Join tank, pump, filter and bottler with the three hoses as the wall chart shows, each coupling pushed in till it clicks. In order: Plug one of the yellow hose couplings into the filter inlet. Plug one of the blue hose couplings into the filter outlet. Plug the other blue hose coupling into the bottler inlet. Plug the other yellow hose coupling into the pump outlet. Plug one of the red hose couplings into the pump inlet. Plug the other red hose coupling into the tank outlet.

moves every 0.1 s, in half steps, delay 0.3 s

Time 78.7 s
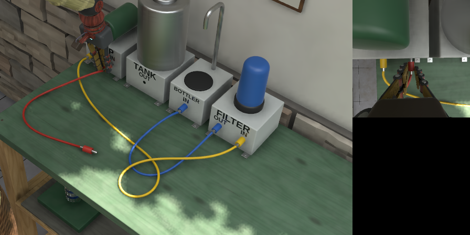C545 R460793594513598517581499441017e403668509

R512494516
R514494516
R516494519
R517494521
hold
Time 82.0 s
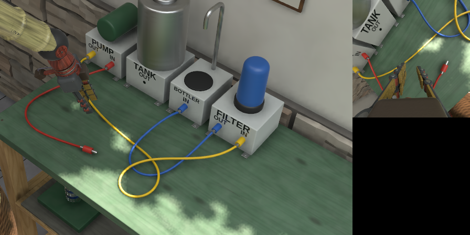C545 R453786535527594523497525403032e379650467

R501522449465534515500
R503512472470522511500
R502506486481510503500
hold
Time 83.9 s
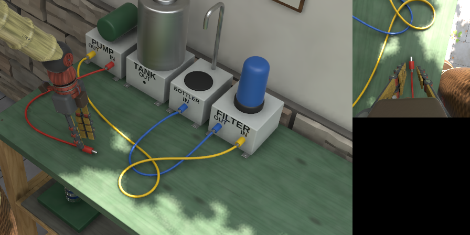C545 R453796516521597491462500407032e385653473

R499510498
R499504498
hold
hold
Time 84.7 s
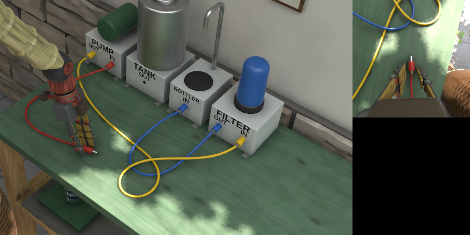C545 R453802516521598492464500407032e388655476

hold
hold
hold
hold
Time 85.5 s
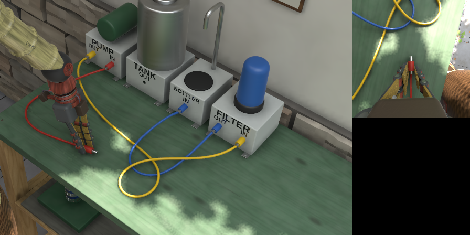C545 R453803516521597493464501407018e388655476

R503460503500496500500
R506442510499490502500
R514428524499478504500
R524426544498464506500
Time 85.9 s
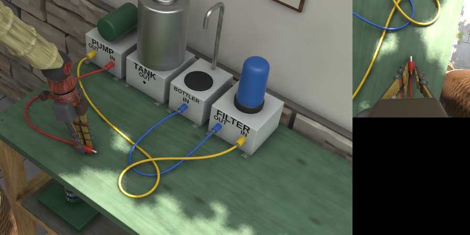C545 R452801516521597492464500407017e387655475

R539436564498448506500
R549452581500434506500
R558474594503422505500
R562494601503414503500
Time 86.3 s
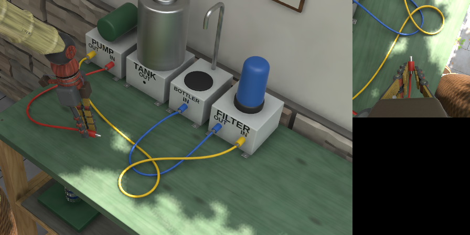C545 R456786523520598496485499401017e385650473

R566510602504414501500
R564520600507418498500
R557530588507432496500
R549534573507446496500
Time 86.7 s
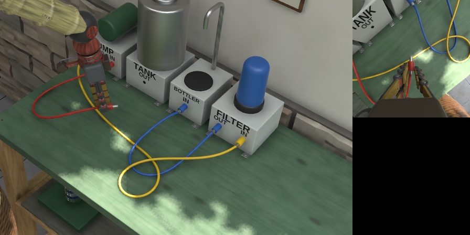C545 R468782544515599506541499409017e397654484

R538530558505464495500
R530524543503478495500
R519516528503490497500
R510508515
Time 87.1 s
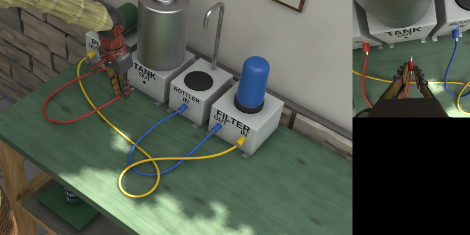C545 R479788561512598514576500435017e407661492

R506500508
R503498503
hold
hold
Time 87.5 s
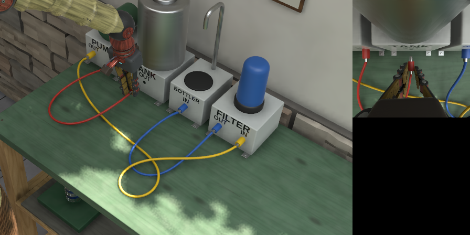C545 R484793568512598517582500443017e412666497

hold
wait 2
R496496499
hold
hold
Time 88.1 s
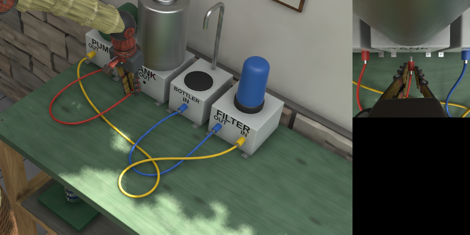C545 R485793569512598517582500442017e412666498

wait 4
R498496499
R499496502
R502494507
R506494510
R509496513
R509496513
R507496512
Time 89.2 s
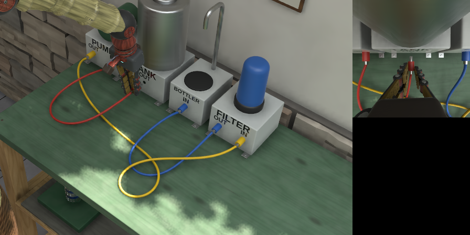C545 R485793570512598517582500442017e413666498

R506496510502498499500
R504496507
R503496505
hold
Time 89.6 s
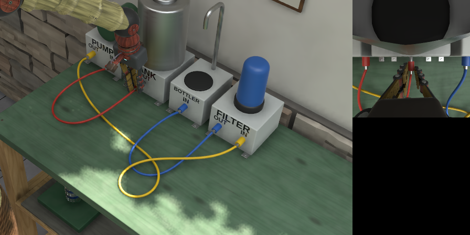C545 R488793573512598517582500443017e415668500

hold
R504496507
R508494510
R510494515
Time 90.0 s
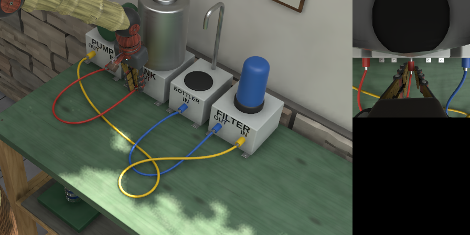C545 R488793573512598517582500443017e415668500

R512494518
R513494520
R515494521
R510494515503500497500
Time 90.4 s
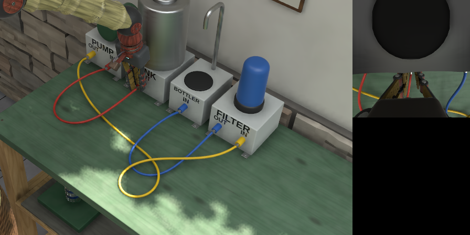C545 R489793574511598517582500443017e416669501

hold
hold
R504494507
R498496499505500497515
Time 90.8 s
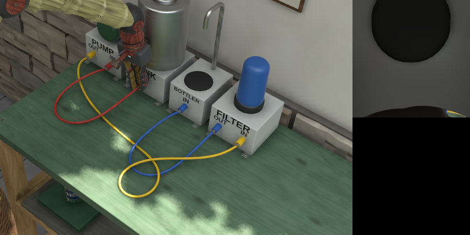C545 R489793575511598516582500443017e417671503

hold
R498496499
hold
hold
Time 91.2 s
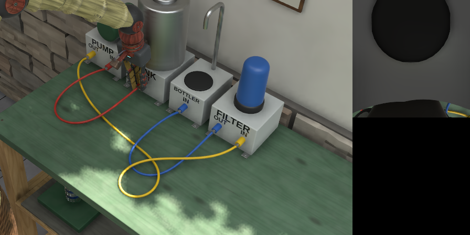C545 R489793575511598516582500443017e417670503

hold
hold
hold
hold
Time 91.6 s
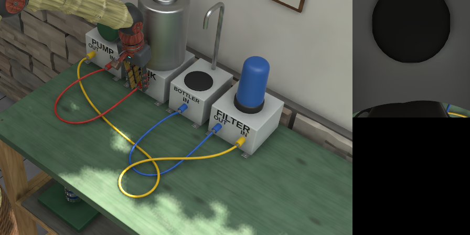C545 R490793576512598517582500443032e416670502

hold
R498488499
R497478497
R493460494501500498500
R487446486501502496500
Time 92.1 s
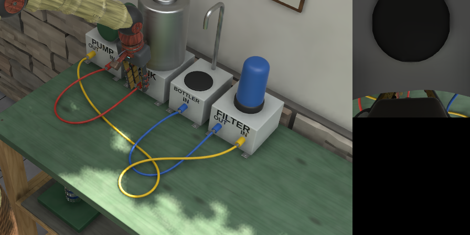C545 R489793575512598518582500443033e416669502

R479432478504504493500
R470424465506506491538
R459422452509508490500
R451424443511510489500
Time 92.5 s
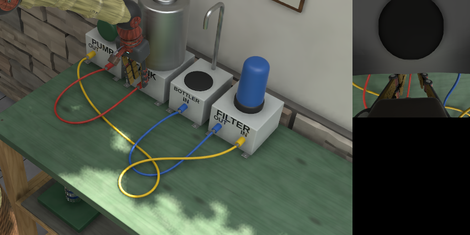C545 R488784573514597518581499442032e410663496

R446432438513512489500
R443442433514514487500
R444460431514512487500
R443474433514512487500
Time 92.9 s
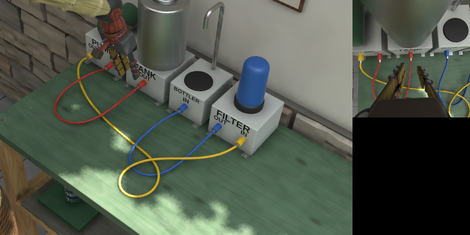C545 R481770565522595524578498438038e398654485

R447490436513512489500
R449498441511510489500
R458500449511508490500
R465500460508506494500
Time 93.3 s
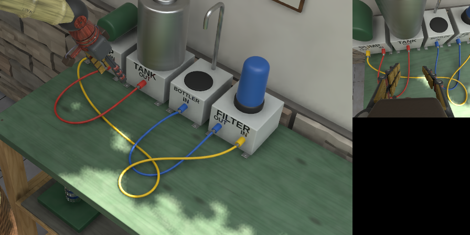C545 R469761550534589532572498430071e379647467

R479500472505504497500
R488500482502504499500
hold
R497498497500500500500
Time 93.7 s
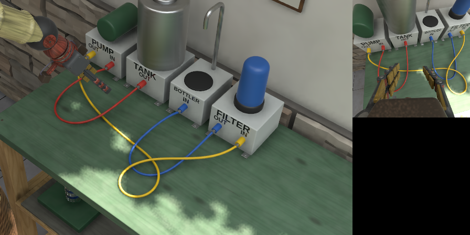C545 R460761539542583537567499426071e366647456

R499496498
hold
hold
hold
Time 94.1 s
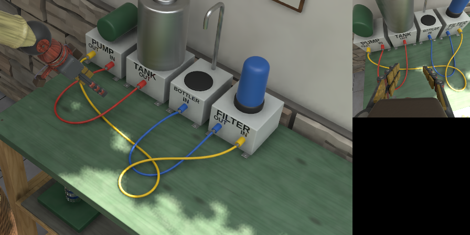C545 R459762537543582537566500425071e364647454

hold
R501498498
R502498499
hold
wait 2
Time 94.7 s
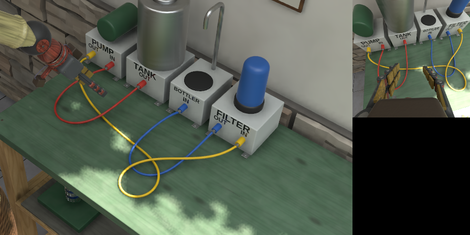C545 R459762537543582538566500425071e364647454

hold
hold
hold
hold
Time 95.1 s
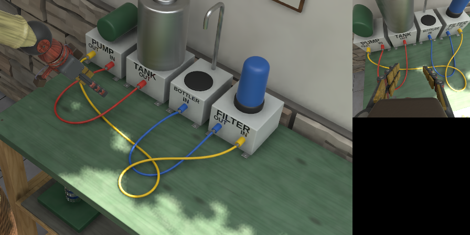C545 R459762537543582538566500425071e364647454

hold
hold
hold
hold
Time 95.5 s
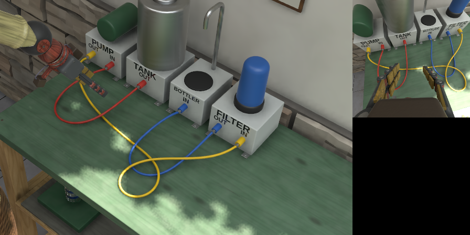C545 R459762537543582538566500425071e364647454

hold
hold
hold
hold
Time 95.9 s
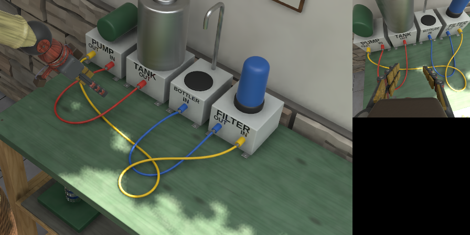C545 R459762537543582538566500425071e364647454

done
